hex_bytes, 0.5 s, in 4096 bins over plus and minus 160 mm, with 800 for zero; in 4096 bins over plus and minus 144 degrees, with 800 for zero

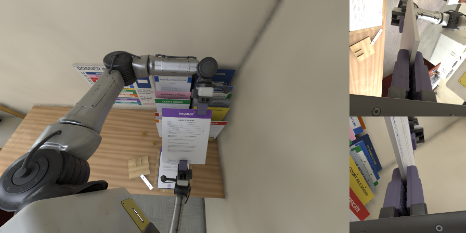R 43 620 74, 3 -71 71, -3 -71 -70, 4. L 117 435 257, -3 70 -71, -3 -71 -70, 4. Base. Head 42 62. Camera 949, 0 88 47, 100 0 0

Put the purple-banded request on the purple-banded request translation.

800800800800800800FFF8007FE805802802803C8C800800800800800
